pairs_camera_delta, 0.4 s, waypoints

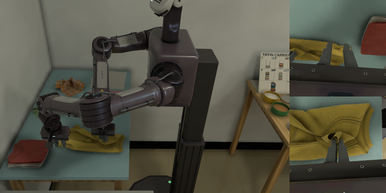R -201 219 1346, -2 63 77, 100 6 -1, 3. L -380 216 1191, -3 65 76, -100 -6 1, 24. Base. Camera 1868, 4 -82 -57

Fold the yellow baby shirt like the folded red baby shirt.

R: position x=+0 y=-1 z=+11 rotation rx=+0.3 ry=-0.1 rz=+0.1 grip=-3 | L: position x=+0 y=+0 z=+0 rotation rx=-0.1 ry=+0.0 rz=+0.0 | base forward=+0 left=+0 turn_left=+0.0
